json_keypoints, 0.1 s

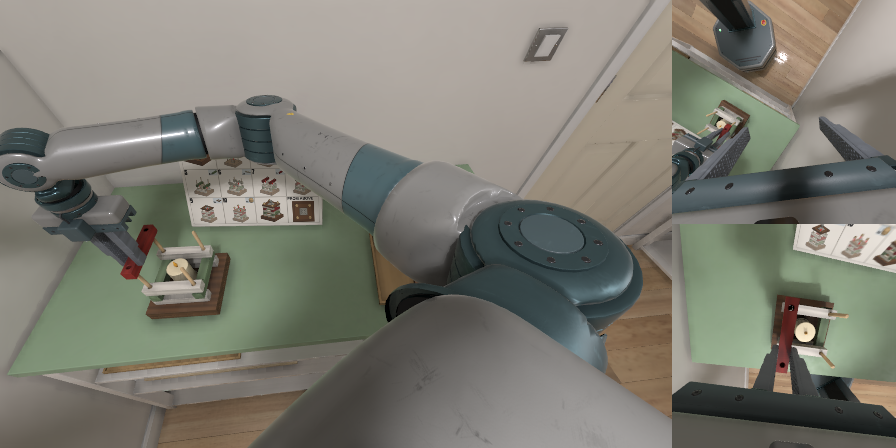R 645 17 977, 0 0 -100, -67 -74 0, 21. L 562 292 1240, 0 0 -100, 0 100 0, 128. Base. Head -46 50. Camera 110 -53 1485, 44 -46 -77, -72 -70 0
{"right": {"points": [645.6, 17.2, 1097.1, 659.1, 32.5, 977.1, 631.8, 2.2, 977.1]}, "left": {"points": [562.1, 291.7, 1360.4, 561.8, 365.5, 1240.3, 561.8, 217.5, 1240.5]}, "base": [0.0, 0.0, 0.000], "head": [-0.802, 0.879]}

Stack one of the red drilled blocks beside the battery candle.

{"right": {"points": [646.0, 17.4, 1083.1, 652.6, 25.0, 963.1, 639.2, 10.2, 963.1]}, "left": {"points": [561.9, 291.5, 1360.4, 561.8, 365.5, 1240.4, 561.8, 217.5, 1240.4]}, "head": [-0.801, 0.879]}
